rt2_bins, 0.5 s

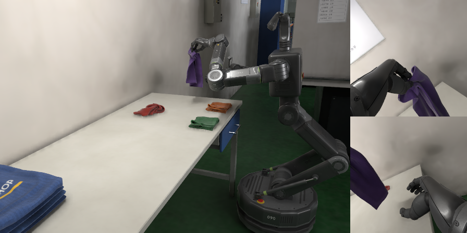R 541 -184 948, 24 89 -39, 97 -26 1, 56, tips 15 11 124, 21 82 125, 4 82 125, -13 83 122, -27 85 109. L 595 -14 1172, 67 -17 -72, -70 18 -69, 0, tips 15 -41 124, 22 -55 127, 3 -57 125, -12 -49 121, -28 -50 109. Base. Camera -92 1843 1405, 39 -86 -33, -91 -41 -3

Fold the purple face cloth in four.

0 110 144 134 137 126 69 106 128 128 128 128 128 128 128 128 128 128 128 128 128 128 128 128 116 128 128 123 152 255 128 128 128 128 128 128 128 128 128 128 128 128 128 128 128 128 128 128
